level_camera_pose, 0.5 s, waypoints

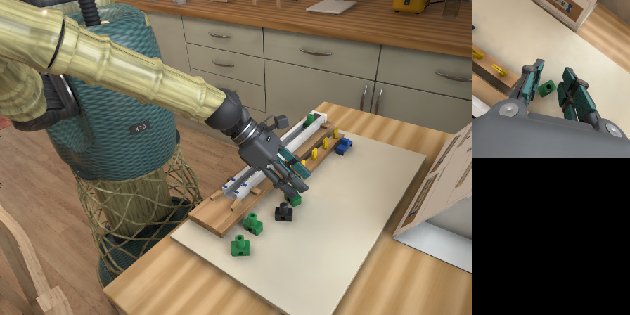R 92 511 598, 65 73 -20, -29 0 -96, 37. Base. Camera 587, -5 59 81, 100 8 0
R523628400565573480471500404037 B500500500

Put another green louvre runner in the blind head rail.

R523628399565573480471500404013
